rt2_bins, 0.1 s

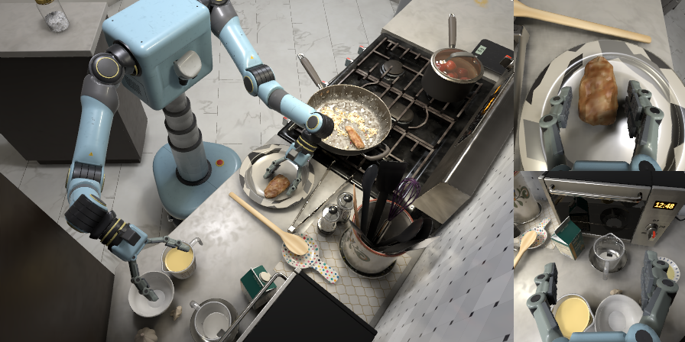R 659 -531 206, 84 17 -52, 21 -98 2, 104. L 632 -101 21, -8 -70 -71, -99 1 11, 73. Camera 965 -594 1036, -35 41 -85, 76 65 0

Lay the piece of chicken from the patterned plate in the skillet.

0 128 128 128 128 128 128 1 128 128 128 127 127 128 150
